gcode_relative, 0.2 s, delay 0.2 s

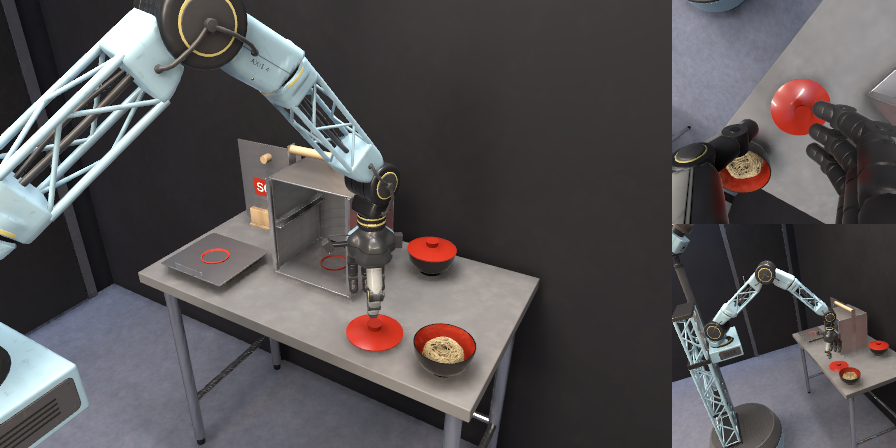R 743 -259 885, 1 2 -100, 80 60 2, 62, tips 0 -44 176, 30 42 178, 0 42 178, -30 42 178. Base. Camera -97 -707 1561, 75 47 -46, 52 -85 -2

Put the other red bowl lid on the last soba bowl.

G91 G1 X12.2 Y3.6 Z-6.1 A-0.3 B0.6 C-7.8 S63.5
